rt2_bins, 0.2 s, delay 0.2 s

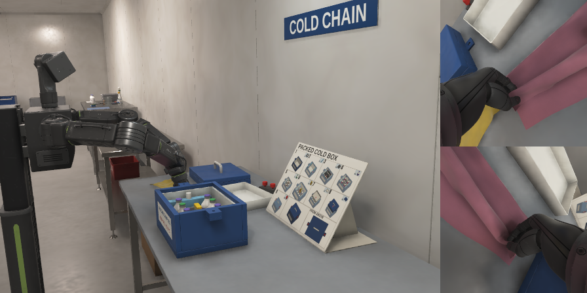R 506 -251 18, -41 -17 -90, 91 -4 -41, 0, tips 13 36 103, 18 48 105, 3 47 104, -10 43 103, -23 45 92. L 537 -57 17, -41 2 -91, -91 4 41, 0, tips 12 -35 103, 18 -47 105, 3 -47 104, -11 -43 102, -23 -44 92. Base. Camera 120 -1801 563, 33 92 -18, 94 -35 -4

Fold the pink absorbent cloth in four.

0 124 128 130 127 116 128 198 128 123 129 128 132 129 128 130 128 128 131 128 129 131 128 124 128 130 128 117 128 199 128 134 129 128 124 129 128 126 128 128 124 128 128 125 128 128 128 128
